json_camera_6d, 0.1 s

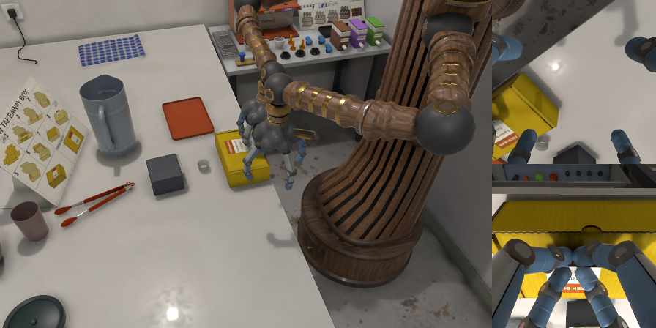R 15 -90 1525, -27 74 62, -47 46 -75, 12, tips 0 -15 176, 13 -2 176, -1 17 178, -18 0 178. L 89 8 1255, 1 72 69, 42 63 -65, 150, tips 0 85 179, 85 0 178, 0 -85 179, -85 0 179. Base. Camera 1836, 0 -72 -69
{"right": {"position": [0.015, -0.090, 1.525], "rotation": [0.841, 0.492, -0.226, -0.472, 0.462, -0.751], "gripper": 0.012, "thumb": [0.000, -0.015, 0.176], "index": [0.013, -0.002, 0.176], "middle": [-0.001, 0.017, 0.178], "ring": [-0.018, 0.000, 0.178]}, "left": {"position": [0.089, 0.008, 1.255], "rotation": [0.906, -0.298, 0.302, 0.424, 0.627, -0.653], "gripper": 0.150, "thumb": [0.000, 0.085, 0.179], "index": [0.085, 0.000, 0.178], "middle": [0.000, -0.085, 0.179], "ring": [-0.085, 0.000, 0.179]}, "base": [0.000, 0.000, 0.000]}

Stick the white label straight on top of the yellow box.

{"right": {"position": [0.014, -0.087, 1.527], "rotation": [0.862, 0.411, -0.298, -0.492, 0.536, -0.686], "gripper": 0.030, "thumb": [0.000, -0.027, 0.179], "index": [0.028, 0.001, 0.179], "middle": [0.000, 0.024, 0.179], "ring": [-0.024, 0.000, 0.179]}, "left": {"position": [0.089, 0.008, 1.255], "rotation": [0.906, -0.299, 0.301, 0.424, 0.627, -0.653], "gripper": 0.150, "thumb": [0.000, 0.084, 0.179], "index": [0.085, 0.000, 0.178], "middle": [0.000, -0.085, 0.179], "ring": [-0.085, 0.000, 0.179]}, "base": [0.000, 0.000, 0.000]}
